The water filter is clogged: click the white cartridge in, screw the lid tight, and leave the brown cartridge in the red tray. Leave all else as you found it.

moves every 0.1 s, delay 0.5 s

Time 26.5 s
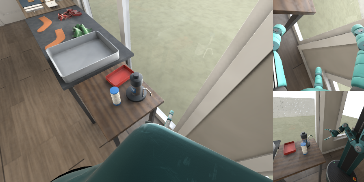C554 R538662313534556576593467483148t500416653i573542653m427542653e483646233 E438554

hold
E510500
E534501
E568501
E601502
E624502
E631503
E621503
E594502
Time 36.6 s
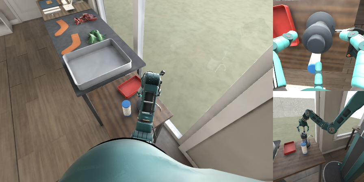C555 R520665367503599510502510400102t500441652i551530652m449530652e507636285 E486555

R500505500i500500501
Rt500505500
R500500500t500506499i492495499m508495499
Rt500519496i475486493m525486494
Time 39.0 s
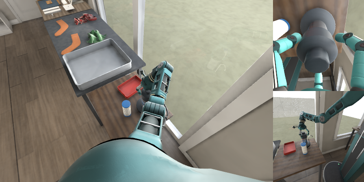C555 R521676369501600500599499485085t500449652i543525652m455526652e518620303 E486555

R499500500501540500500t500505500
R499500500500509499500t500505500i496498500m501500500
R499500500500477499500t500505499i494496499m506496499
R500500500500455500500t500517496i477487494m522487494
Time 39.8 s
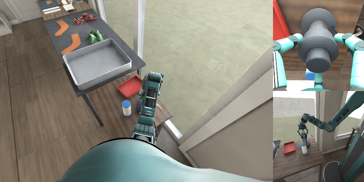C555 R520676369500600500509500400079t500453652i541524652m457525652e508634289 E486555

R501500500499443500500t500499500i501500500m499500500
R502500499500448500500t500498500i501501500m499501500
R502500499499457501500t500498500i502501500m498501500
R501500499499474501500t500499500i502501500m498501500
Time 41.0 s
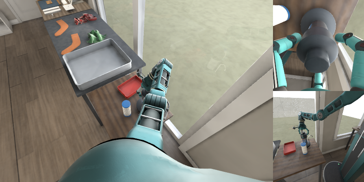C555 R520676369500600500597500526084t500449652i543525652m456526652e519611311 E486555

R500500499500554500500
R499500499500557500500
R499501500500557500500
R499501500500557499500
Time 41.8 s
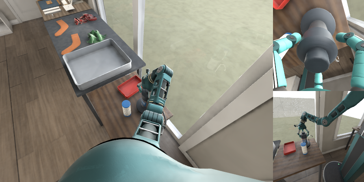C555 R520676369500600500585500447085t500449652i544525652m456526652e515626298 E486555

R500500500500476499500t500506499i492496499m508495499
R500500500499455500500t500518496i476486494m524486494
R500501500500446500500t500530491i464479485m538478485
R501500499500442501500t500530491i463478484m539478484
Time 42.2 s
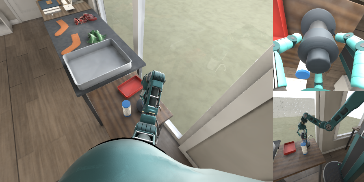C555 R520676369500600499521499402081t500451652i542524652m457525652e509633290 E486555

R501500499500441500500t500522495i472484491m529483491
R501500500500442500500t500507499i490494499m510494499
R502500499500443501500t500499500i501500500m499500500
R502500499499448501500t500498500i501501500m499501500
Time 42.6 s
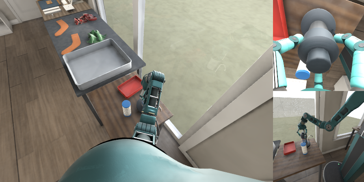C555 R520676369500600500538499408076t500455652i539523652m459524652e511632290 E486555

R502500500499460500500t500498500i502501500m498501500
R501500500499491500500t500499500i502501500m498501500
R501500499499523500500t500498500i503502500m497502500
R500500498500545500500m498501500
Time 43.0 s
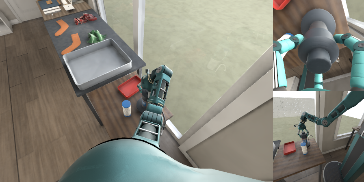C555 R520676369501600501594499466075t500455652i539523652m459524652e517624300 E486555

R500500499500554500500m499500500
R499500499500557500500
R499500500500558500500i501501500
R499501500500558500500
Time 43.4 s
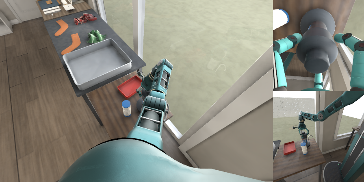C555 R520676369500600500599500516082t500450652i541524652m457525652e518614308 E486555

R499501500500557500500t500503500i497499500m502499500
R499500499500551500500t500505500i496497500m504497500
R499500499501540500500
R499500500501509499500t500505500i496498500m501500500
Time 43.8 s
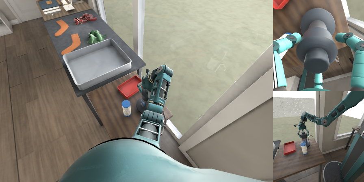C555 R521676369500600500585500447085t500449652i543525652m455526652e515626298 E486555

R499500500500477499500t500506499i492496499m508495499
R500500500499455500500t500518496i476486493m524486494
R500500500499445500500t500530491i463479485m537479486
R501500500500442500500t500531490i462478483m538478484
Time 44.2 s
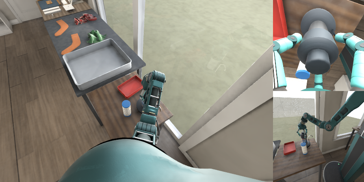C555 R521676369499600499521500402081t500452652i542524652m456525652e509633289 E486555

R501500500500442501500t500523494i472484490m528484491
R501500499500442501500t500507499i490494498m510494499
R501500499500443501500t500499500i501500500m499500500
R502500500499448500500t500498500i501501500m499501500
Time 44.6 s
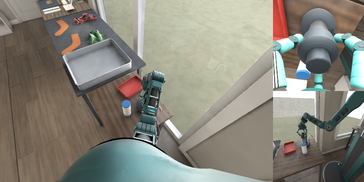C555 R520676369500600500538500408076t500454652i539523652m459524652e511632290 E486555

R502500500499460500500t500498500i501501500m498501500
R501500499499491500500t500499500i502501500m498501500
R500500499499523500500t500498500i503502500m497502500
R500500499500545500500m498501500
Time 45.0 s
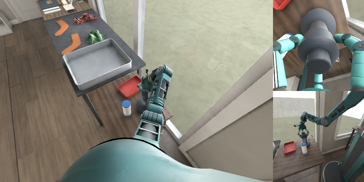C555 R520676369501600500594500466075t500455652i539523652m459524652e517623300 E486555

R500499499500554500500
R500500499500557500500i502501500
R499500500500558500500
R499501500500558500500
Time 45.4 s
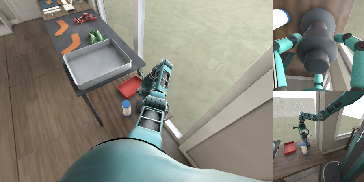C555 R520676369500600500599500516081t500450652i541524652m457525652e518614309 E486555

R499501499500557500500t500503500i497498500m503499500
R499500499501551499500t500505500i496497500m504497500
R499500500501540499500
R499500500500509500500t500505500i496498500m500500501
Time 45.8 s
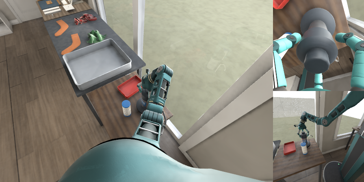C555 R521676369500600499585500447085t500449652i543525652m455526652e515626298 E486555

R500500500500477500500t500506500i493496499m508496499
R500500500500455500500t500518497i477487494m523486494
R500501500500446500500t500530491i464479485m537479485
R500500500500442500500t500531490i462478483m538478484
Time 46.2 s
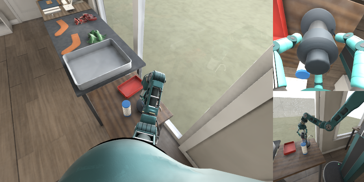C555 R521676369500600500521500402081t500452652i542524652m457525652e509633289 E486555

R501500500500441500500t500523494i472484490m528484491
R501500500499441500500t500507499i490494499m510494499
R501500499499443500500t500499500i501500500m499500500
R502500499499449501500t500498500i501501500m499501500
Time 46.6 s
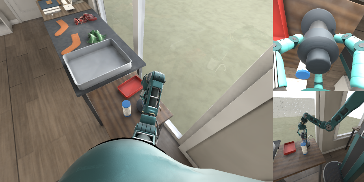C555 R520676369500600500538500408076t500454652i540523652m459524652e511632290 E486555

R502500499499457501500t500498500i502501500m498501500
R501500499499474500500t500499500i502501500m498501500
Rt500498500i503502500m497502500
R500499499500498500500m499501500
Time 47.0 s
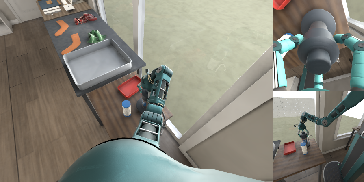C555 R520676369501600500594499466075t500455652i539523652m459524652e517623300 E486555

R499499500
hold
R500500500500503500500
R500500500500517500500
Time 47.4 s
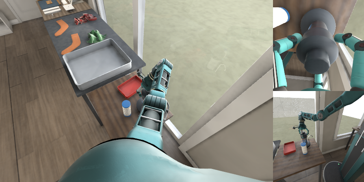C555 R520676369500600500597500525081t500450652i541524652m457525652e518612310 E486555

R500501500499533500500i501501500
R500501499499547500500
R500500499500554500500
R500500499501557500500
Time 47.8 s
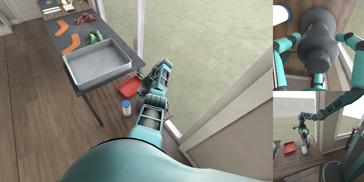C555 R520676369500600500596500526085t500449652i543525652m456526652e518611311 E486555

R500500499500558500500
R499500499500558500500
R499500500500556499500t500503500i497499500m503499500
R499500500500551499500t500505500i496497500m504497500
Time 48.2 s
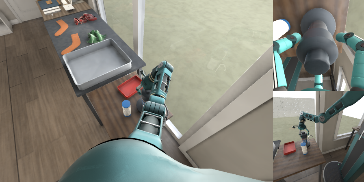C555 R520676369500600499599500485085t500449652i544525652m456526652e518619304 E486555

R499500500500540500500t500505500m504497500
R499500500501509500500t500505500i496498500m500500501
R500501500500477500500t500505499i493496499m507496499
R501501500500455500500t500518496i477487494m523487494
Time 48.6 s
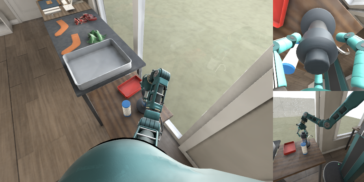C555 R521676369500600499556500417086t500449652i544526652m456526652e512630292 E486555

R500501500500446500500t500530492i464479486m537479486
R500500500500442500500t500532490i462478484m539478484
R501500500500442500500t500523494i472484491m529483491
R501500500500442500500t500507499i490494499m510494499
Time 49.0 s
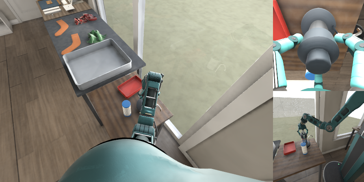C555 R520676369500600500509500400079t500453652i541524652m458524652e509634289 E486555

R501500500499443500500t500499500i501500500m499500500
R502500500499448501500t500498500i501501500m499501500
R502500499499459501500t500498500i502501500m498501500
R501500499499490500500t500498500i502501500m498501500
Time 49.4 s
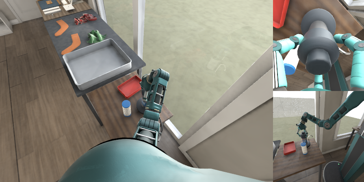C555 R520676369501600500572500431074t500455652i539522652m460523652e514629294 E486555

R500500499499523500500t500498500i503502500m497501500
R500500499500545500500i502501500m499501500
R500500499500554500500
R499500499500557500500i501501500
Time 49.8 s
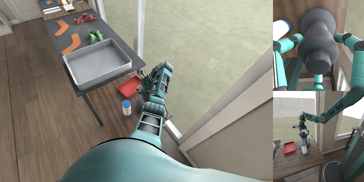C555 R520676369500600500600500503079t500452652i540523652m458524652e518617307 E486555

R499500499500558500500
R499501500500558500500
R499501500500556500500t500503500i497499500m503499500
R499500500500551499500t500505500i496498500m504497500
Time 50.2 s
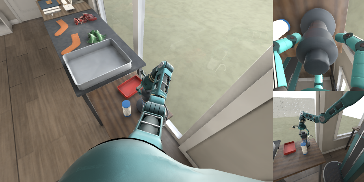C555 R520676369500600500599500485084t500449652i543525652m456526652e518620304 E486555

R499500500501540499500t500505500i496498500
R499500500501509500500t500505500i496498500m500500501
R500500500500477500500t500511499i486492498m515492498
R500500500499455500500t500523495i471483491m530483491
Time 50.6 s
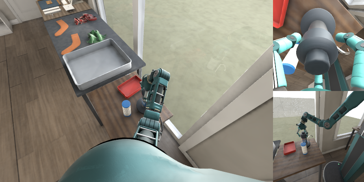C555 R521676369500600499556500417085t500449652i544525652m456526652e512630292 E486555

R500501500500446500500t500532489i461477482m540477482
R501500499500442500500t500529491i464479485m536479485
R501500499500441500500t500520495i474485492m527485492
R501500499499442501500t500507499i491495499m509495499
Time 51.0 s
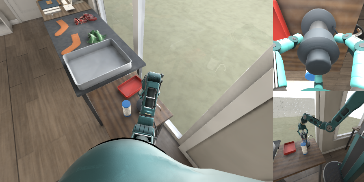C555 R520676369500600500509500400079t500453652i541524652m457525652e508634289 E486555

R502500499499443501500t500499500i501500500m499500500
R502500499499448501500t500499500i501501500m499501500
R502500499500459500500t500499500i501501500m499501500
R501500499499490500500t500499500i502501500m498501500
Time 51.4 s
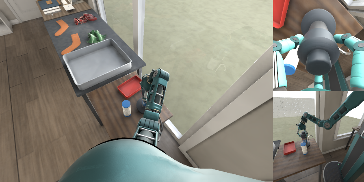C555 R520676369501600500572500431074t500455652i539522652m459523652e514629294 E486555

R501500499499523500500t500498500i503502500m497502500
R501500499500545500500t500498500
R500500499500554500500m499500500
R499500499500557500500
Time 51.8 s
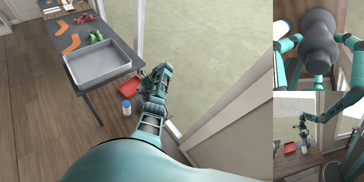C555 R520676369500600501600500503079t500452652i540523652m458524652e518617306 E486555

R499500500500558500500
R499501500500557500500i501501500
R498501500500556500500t500503500i498499500m502499500
R498500499500551500500t500505500i496498500m504497500
